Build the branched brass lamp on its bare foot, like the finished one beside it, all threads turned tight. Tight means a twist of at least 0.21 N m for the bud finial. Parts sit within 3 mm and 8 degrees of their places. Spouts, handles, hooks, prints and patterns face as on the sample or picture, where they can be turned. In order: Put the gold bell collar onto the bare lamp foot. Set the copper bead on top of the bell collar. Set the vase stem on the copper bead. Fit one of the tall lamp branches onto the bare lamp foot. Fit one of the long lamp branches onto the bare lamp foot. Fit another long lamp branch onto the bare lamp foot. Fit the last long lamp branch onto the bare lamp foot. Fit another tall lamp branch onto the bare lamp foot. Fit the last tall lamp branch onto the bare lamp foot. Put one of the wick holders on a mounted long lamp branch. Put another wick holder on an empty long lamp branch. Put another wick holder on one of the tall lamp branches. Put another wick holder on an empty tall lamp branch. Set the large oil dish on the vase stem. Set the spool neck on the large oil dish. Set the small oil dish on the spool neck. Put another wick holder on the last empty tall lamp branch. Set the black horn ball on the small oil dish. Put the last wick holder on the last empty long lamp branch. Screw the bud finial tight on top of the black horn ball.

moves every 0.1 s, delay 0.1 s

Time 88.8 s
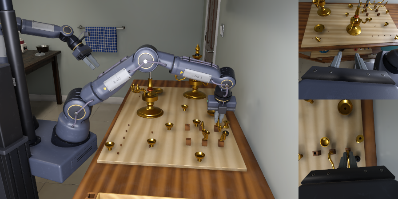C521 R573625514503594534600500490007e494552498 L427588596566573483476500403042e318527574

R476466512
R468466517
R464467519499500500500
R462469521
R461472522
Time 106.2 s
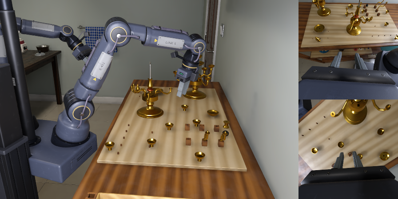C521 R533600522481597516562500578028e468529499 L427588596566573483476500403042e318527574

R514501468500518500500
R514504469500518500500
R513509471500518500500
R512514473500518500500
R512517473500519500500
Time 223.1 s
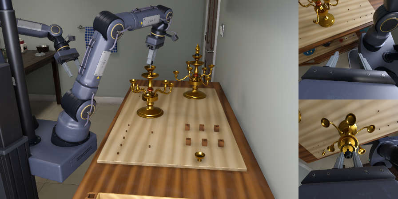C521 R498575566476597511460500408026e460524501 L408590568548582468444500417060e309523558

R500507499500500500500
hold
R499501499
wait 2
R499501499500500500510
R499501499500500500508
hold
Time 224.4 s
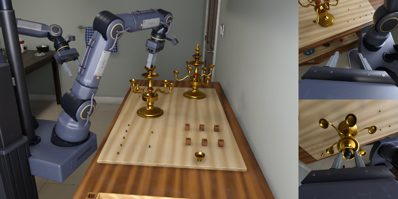C521 R498578566476597510461500408035e460524501 L408590568548582468444500417060e309523559

R511487481500494498500
R514500469499489497500
R517513459498485496525
R518519456498484495500
R519522453499483494500
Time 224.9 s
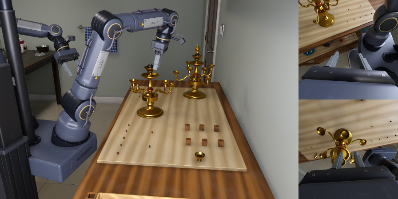C521 R506579551479598505478500402034e459524498 L408590568548582468444500417060e309523558

R519522454499482495500
R520522453500482495500
R520522454500482494500
R519522454500482495500
R518522455500482497500
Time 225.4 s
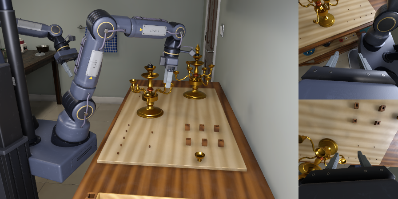C521 R518591527489599499511501401059e455523493 L408590568548582468444500417060e309523559

R518522455500482498500
R518522455500482499500
R518521456500483500500
R518521455499483500500
R517522454498482501500
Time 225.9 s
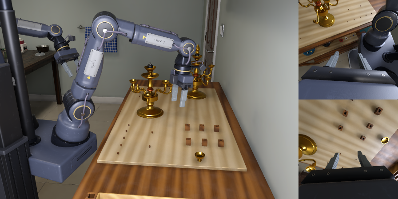C521 R528604503491599496542501409059e458524494 L408590568548582468444500417060e309523558

R516522455498482503500
R517522454497482504500
R518522454496482504500e528517499
R517521455496483503500e527518496
R516521454496482503500
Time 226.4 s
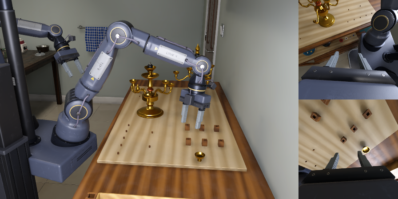C521 R538616478487598488569501428059e472531496 L408590568548582468444500417060e309523558

R515518460496482503500
R512514467496484502500
R508509477497488501500
R504504488498493500500
R501501496499496500500
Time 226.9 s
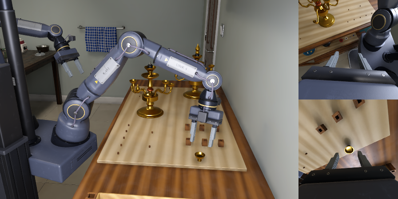C521 R545624461487597478586501449059e482539494 L408590568548582468444500417060e309523558

hold
hold
hold
R499499499
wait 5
R497511498
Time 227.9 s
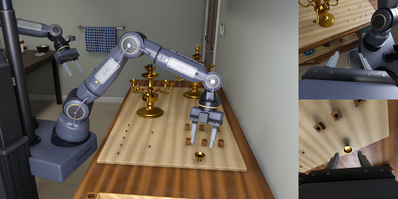C521 R546625460487597478587500451059e483540494 L408590568548582468444500417060e309523558

R495522496
R495523495
R497516496
R498509497
R498504498
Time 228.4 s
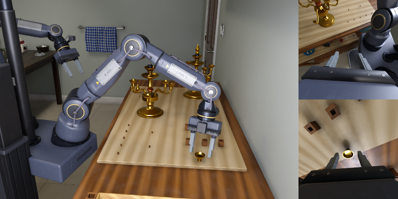C521 R544634459487597478587500451059e485542494 L408590568548582468444500417060e309523558

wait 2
R499499500500500500460
R499499500500500500460
R499499500500500500460
hold
R499499500500500500460
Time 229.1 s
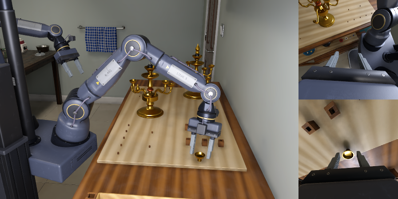C521 R544635458487597478587500451046e485542493 L408590568548582468444500417060e309523558

R499499500500500500465
R498497500
R496485502
R493471505
R486463513
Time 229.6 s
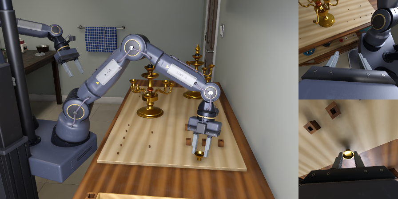C521 R544632459487597478587501451034e484541494 L408590568548582468444500417060e309523558

R479460521
R475459526499500500500
R473459527
R472459528500500500500
R472459528
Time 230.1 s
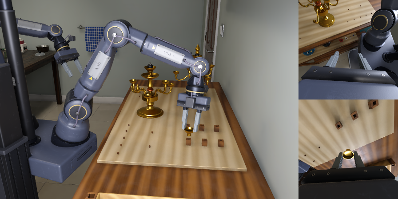C521 R533612470488596476587499452034e468528494 L408590568548582468444500417060e309523559

R472459528
R472458528500501500500
R472460529
R473463530500500500500
R473470535
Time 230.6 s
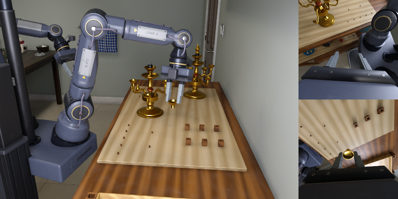C521 R519590485488596477587499451034e449521489 L408590568548582468444500417060e309523559

R473480539
R473489545
R474496548500500500500
R474500550
R473500551
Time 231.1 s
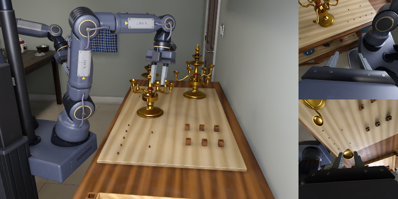C521 R505581507489596476587498451034e442520484 L408590568548582468444500417060e309523559

R473500550
R474499549
R474499549500500500500
R474500550
R473500550
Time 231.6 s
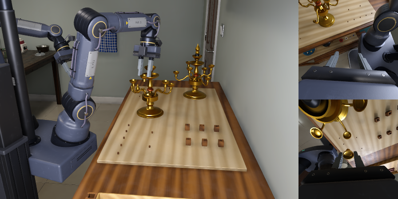C521 R490581534489596475587497451034e448521487 L408590568548582468444500417060e309523558

R473500550
R474499548
R474499549
R474500549
R476502547500500499500
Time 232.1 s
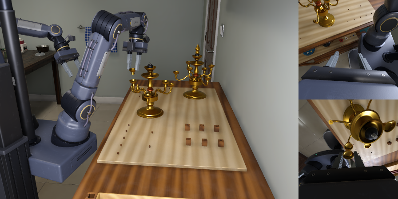C521 R476581561489596475587497451034e460524501 L408590568548582468444500417060e309523558

R483509543e516513537
R494518536
R507530527
R516537519
R517534513
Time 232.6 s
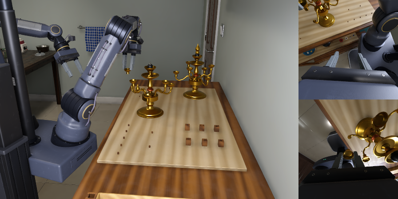C521 R470589583490596474587496451034e468531520 L408590568548582468444500417060e309523558

R513525509
R506514505500500499500
R502506502
R500501500
hold
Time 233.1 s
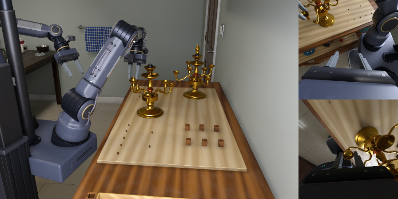C521 R476601588491596474587496451034e471535525 L408590568548582468444500417060e309523558

R500499499
hold
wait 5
R496499494
R493500489
R493500489
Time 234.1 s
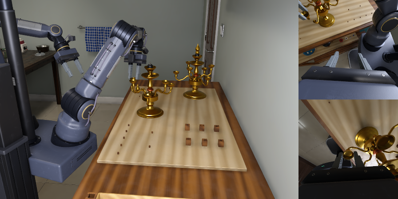C521 R476601587491596474587495451034e471534525 L408590568548582468444500417060e309523558

R495501492
R497503495
R499504498
R499505499
R499505499
